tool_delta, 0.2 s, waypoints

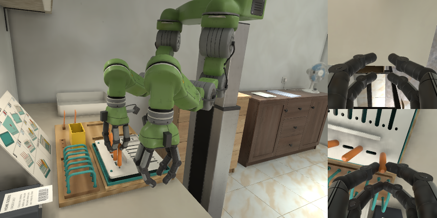R -145 348 679, -2 100 0, 66 1 -75, 7, tips 19 -10 146, 18 12 146, -18 6 146, -18 -4 146. L 3 318 474, 0 100 0, 90 0 44, 18, tips 18 16 146, 18 -17 147, -18 -17 147, -18 17 147. Base. Camera 1274, 2 28 96, 100 -7 0

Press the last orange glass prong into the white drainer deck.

R500500508500500500493t500513494i500481491m500482490r500519489 L500500500500500500499t500500500i500500500m500500500r500500500 B500500500
